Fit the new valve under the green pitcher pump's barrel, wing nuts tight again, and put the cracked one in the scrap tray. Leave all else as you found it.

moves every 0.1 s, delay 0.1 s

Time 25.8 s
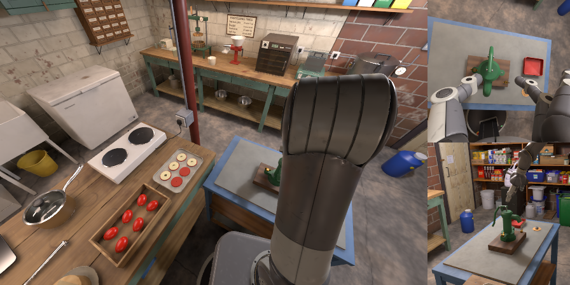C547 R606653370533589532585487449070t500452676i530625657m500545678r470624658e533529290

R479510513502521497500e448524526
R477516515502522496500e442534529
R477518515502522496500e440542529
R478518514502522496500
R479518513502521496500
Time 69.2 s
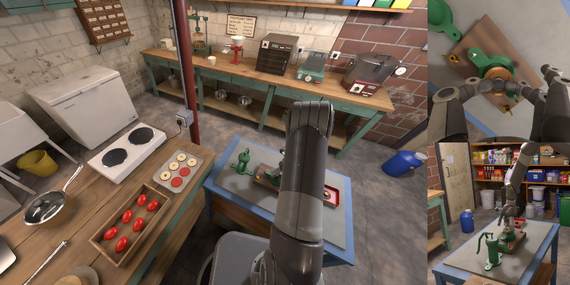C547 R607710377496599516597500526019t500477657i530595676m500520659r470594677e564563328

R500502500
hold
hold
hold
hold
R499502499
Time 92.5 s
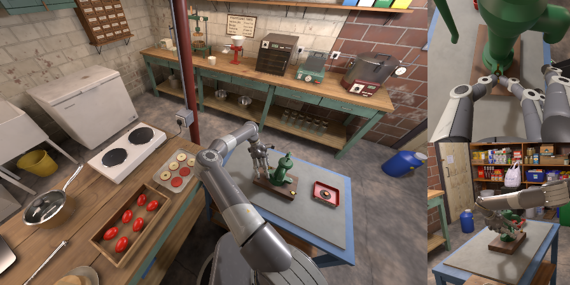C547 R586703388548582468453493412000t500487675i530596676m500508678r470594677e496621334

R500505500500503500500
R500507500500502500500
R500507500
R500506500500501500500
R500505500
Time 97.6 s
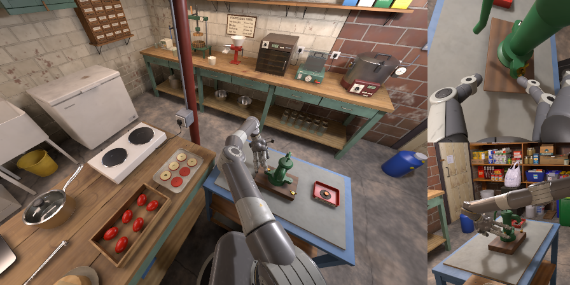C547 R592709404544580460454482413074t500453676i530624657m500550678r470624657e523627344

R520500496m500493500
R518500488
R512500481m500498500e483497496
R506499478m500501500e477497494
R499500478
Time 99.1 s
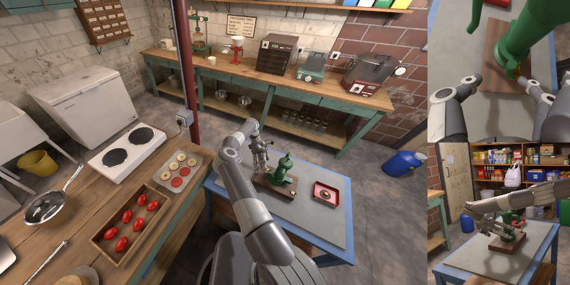C547 R590709401544580460454482413076t500453676i530624657m500551678r470624657e520627343

R518501507m500493500
R520501499m500493500
R520500491m500493500
R515500484m500496500
R509500479m500499500
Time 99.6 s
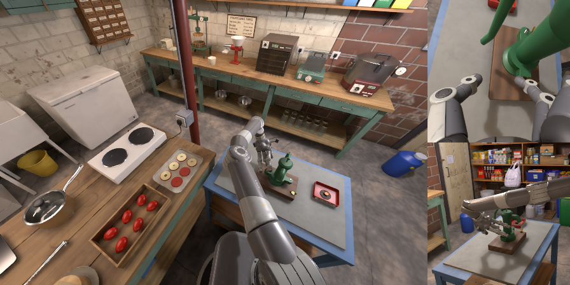C547 R598709402544581460454482413068t500453676i530624657m500544678r470624657e525628345

R501500478m500502500
R495500479m500504501
R488501483m500506501
R483501490m500507501
R479501500m500506500
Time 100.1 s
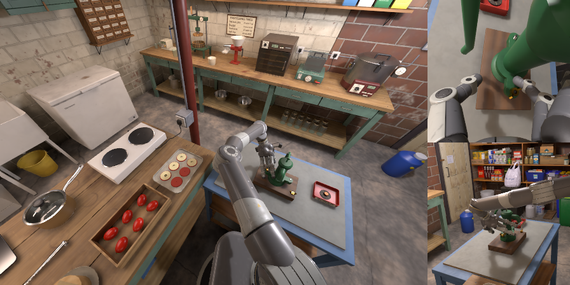C547 R598709392544581461454483413066t500453676i530624657m500542678r470624657e513624342

R479501508m500505500
R484501515
R489500520
R497500522m500499500
R504500521m500497500
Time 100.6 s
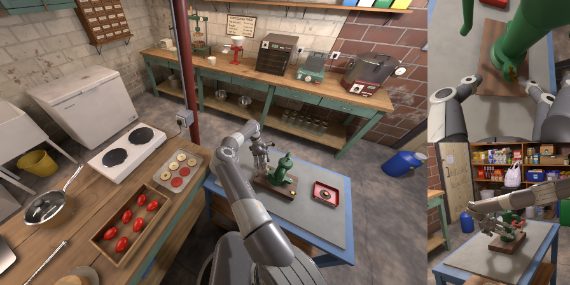C547 R589710398544581461454483413075t500453676i530624657m500551678r470624657e515626342

R512500516m500495500
R517500511m500494499
R520500502m500493499
R521500494m500492499
R517500486
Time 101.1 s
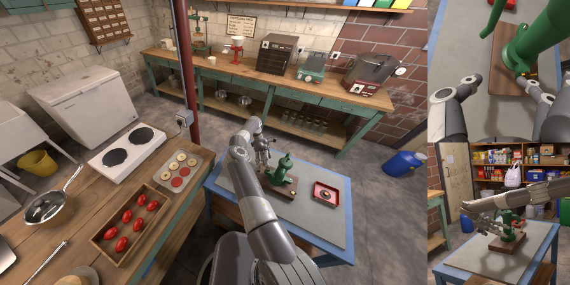C547 R597710403544581460454482413070t500453676i530624657m500546678r470624657e526628345

R512500481m500498500
R504500479m500501501e477497494
R498500478m500503501
R491501481m500505501
R485501487m500507501
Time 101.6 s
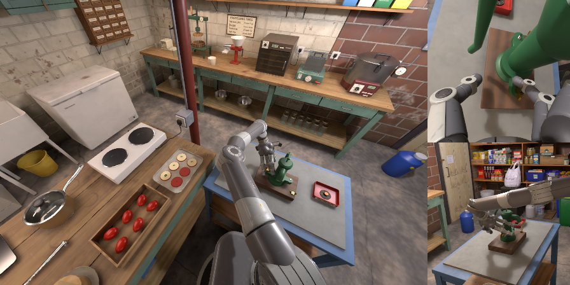C547 R600710393544581461454483413065t500453676i530624657m500540678r470624657e515625342

R480501496m500507501
R479501504
R482501512m500504500
R486500518
R494500521m500500499
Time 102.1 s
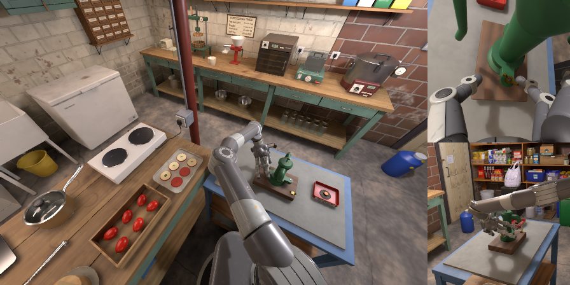C547 R590710395544581461454483413073t500453676i530624657m500549679r470624657e512626341

R501500521m500497499
R505500515m500495499
R508500508m500493499
R510500504m500490499
R511499503m500488499
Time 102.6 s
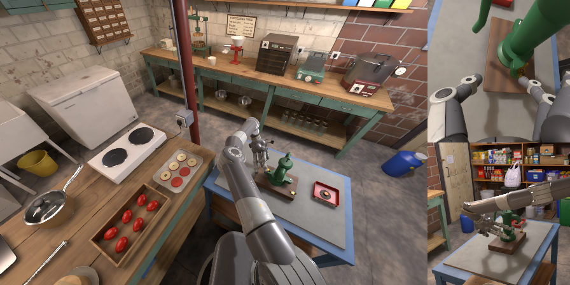C547 R591710402544581460454482413078t500453676i530624657m500553678r470624657e521628344

R510499502m500487500
R509499501m500486500
R508499500m500484499
Rm500482499
Rm500480499
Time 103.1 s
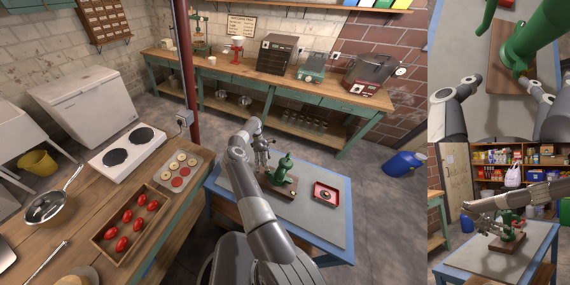C547 R593710403543581460453483414078t500453676i530624657m500554678r470624657e524628344

Rm500479499
Rm500478498
Rm500477498
Rm500475497
Rm500474497
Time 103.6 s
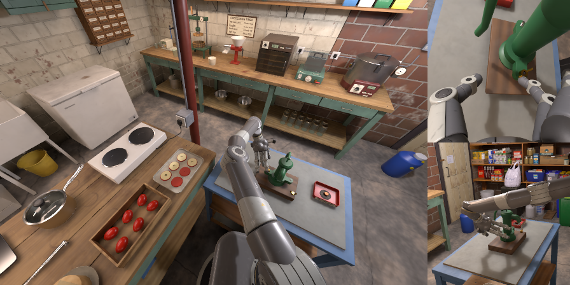C547 R593710403543581460452482414077t500453676i530624657m500553678r470624657e524628344

Rm500473497
R507500501m500472496
Rm500471496
Rt500501500m500479497
R506500501t500509500m500495499
R505500501t500512500m500499499
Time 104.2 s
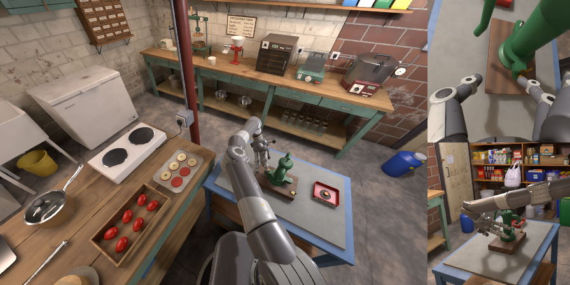C547 R593710403543581460452482414075t500454676i530624657m500552678r470624657e523628344

R502497500t500512500m500499500
R498493498t500512500m500499500
R495486496500497499500t500501499i500500501m500494500
R494479496500495500500t500507498i500497503m500482498r500496504
R495470495500491500500t500509498i500494505m500479498r500494505
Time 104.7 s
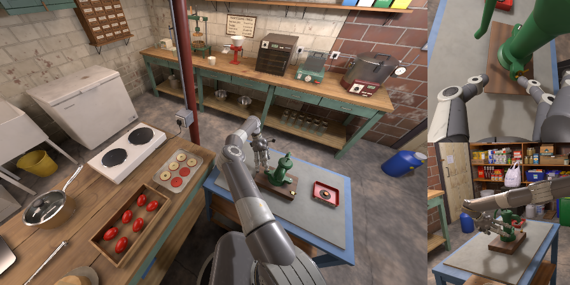C547 R591706402545581462455483412061t500466675i530625657m500550678r470624657e519626343

R497462494500486500500t500511498i500493506m500481498r500493506
R498455493500481499500t500502501i500503498m500499501r500503497
R500451492500476499500m500496502
R502450490500473499500t500497502m500498502e460457472
R504451488500472500500m500496501e467454470
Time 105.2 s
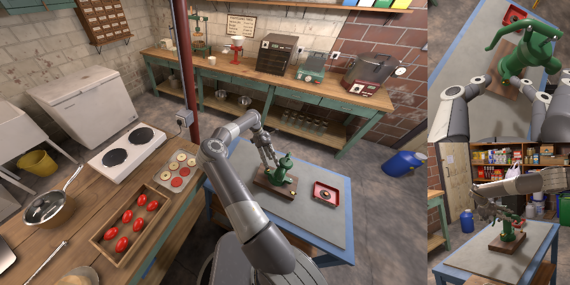C547 R591680398556581483494484402037t500472675i530624658m500532678r470624658e495602332

R507456487500472500500m500495500e478447470
R511462485500473501500t500508498i500498501m500487496r500498502e491441471
R514469483500474503500t500500501i500500499m500497500r500501500e501443473
R518473481500474503500t500499500i500501499e508450477
R520478480499474503500e515453480
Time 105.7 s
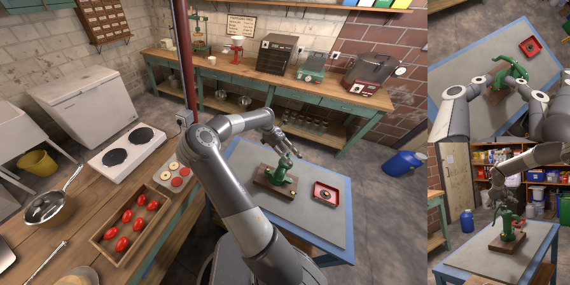C547 R597660390554583514545485412028t500473676i530624657m500525677r470625657e491572317

R520482480499475503500e525453482
R521485481498477504500e534454484
R521491482498477504500e539459486
R520496483498477503500e541465488
R519501482497477503500e548466487
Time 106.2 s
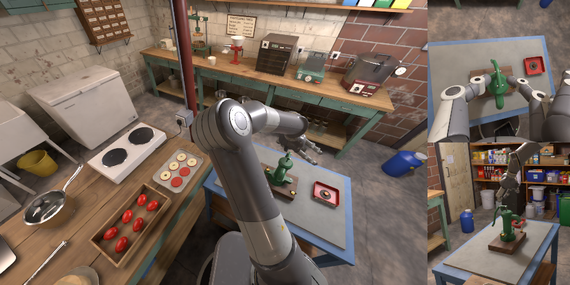C547 R608654380537587532580487442032t500471676i530625657m500526678r470624658e510548308

R519504481497477503500
R520507481497477503500
R519509482497478502500
R516510484498478501500
R513514485499479501500
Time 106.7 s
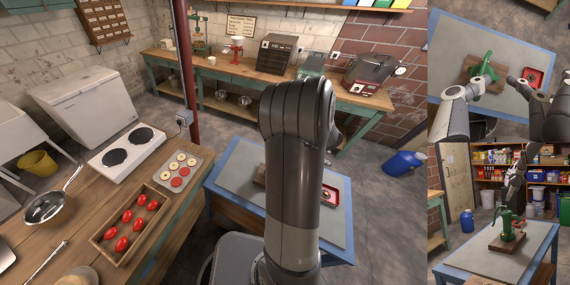C547 R617658370518590540598489482032t500471676i530625657m500526678r470624658e539535301

R512519485500480501500
R511523485500480501500
R509528486502479501500e535511513
R507533486503478502500e538516516
R507538486504477502500e543521517
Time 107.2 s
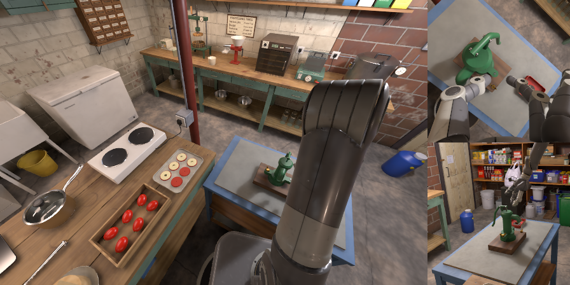C547 R622672362499589545597491521032t500471676i530625657m500526678r470624658e560539305

R509543484504475502500
R509548482504473503500
R508550482504472504500
R508549483504473504500
R507546484504475504500e552543504
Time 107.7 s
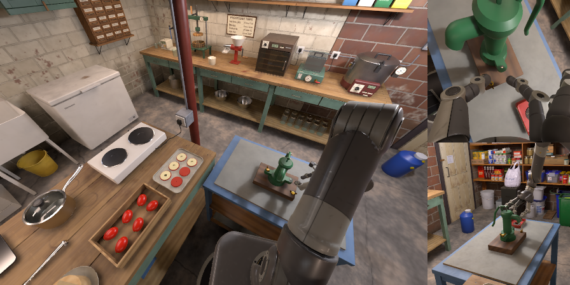C547 R626698354471585544575492565032t500471676i530625657m500526678r470624658e589558313

R506540487503479504500
R505530490501485503500
R503521494500490502500
R501511497500495500500
R500504499
